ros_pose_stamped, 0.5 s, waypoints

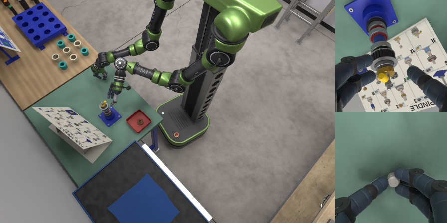R 536 -406 860, 0 0 -100, -87 50 0, 7, tips 0 -12 146, 12 13 147, -12 12 147. L 560 -75 1073, 57 9 -82, 23 94 26, 42, tips 0 29 146, 12 -32 147, -12 -27 147. Base. Camera 592 595 2257, -23 -33 -92, -86 51 3
right_pose: {position: {x: 0.5358, y: -0.4063, z: 0.8595}, orientation: {x: 0.502, y: -0.865, z: 0.001, w: 0.000}}
right_gripper: {position: 0.0070}
right_thumb: {thumb_x: 0.0000, thumb_y: -0.0120, thumb_z: 0.1455}
right_index: {index_x: 0.0115, index_y: 0.0125, index_z: 0.1471}
right_middle: {middle_x: -0.0115, middle_y: 0.0116, middle_z: 0.1466}
left_pose: {position: {x: 0.5596, y: -0.0747, z: 1.0729}, orientation: {x: 0.148, y: 0.941, z: 0.091, w: 0.288}}
left_gripper: {position: 0.0417}
left_thumb: {thumb_x: 0.0000, thumb_y: 0.0294, thumb_z: 0.1459}
left_index: {index_x: 0.0115, index_y: -0.0315, index_z: 0.1467}
left_middle: {middle_x: -0.0115, middle_y: -0.0275, middle_z: 0.1470}
base: {forward: 0.0000, left: 0.0000, turn_left: 0.000}

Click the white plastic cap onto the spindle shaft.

right_pose: {position: {x: 0.5431, y: -0.3777, z: 0.9036}, orientation: {x: 0.509, y: -0.861, z: 0.001, w: 0.000}}
right_gripper: {position: 0.0000}
right_thumb: {thumb_x: 0.0000, thumb_y: -0.0050, thumb_z: 0.1435}
right_index: {index_x: 0.0115, index_y: 0.0079, index_z: 0.1454}
right_middle: {middle_x: -0.0115, middle_y: 0.0087, middle_z: 0.1452}
left_pose: {position: {x: 0.5441, y: 0.0565, z: 1.0824}, orientation: {x: 0.148, y: 0.942, z: 0.093, w: 0.288}}
left_gripper: {position: 0.0403}
left_thumb: {thumb_x: 0.0000, thumb_y: 0.0295, thumb_z: 0.1458}
left_index: {index_x: 0.0115, index_y: -0.0279, index_z: 0.1466}
left_middle: {middle_x: -0.0115, middle_y: -0.0277, middle_z: 0.1469}
